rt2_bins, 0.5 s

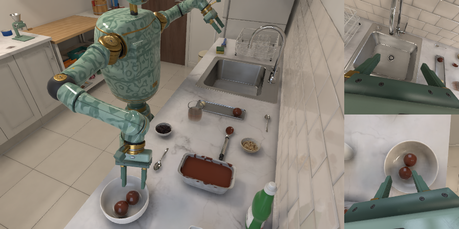R 402 -643 89, 12 -41 -90, -96 -28 -1, 55. L 416 381 330, 71 6 -70, 8 -100 0, 110. Base. Camera 687 -973 716, -31 72 -62, 91 40 0

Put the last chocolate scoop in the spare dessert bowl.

0 163 209 149 128 128 187 128 128 128 128 128 128 128 0 128 128 128
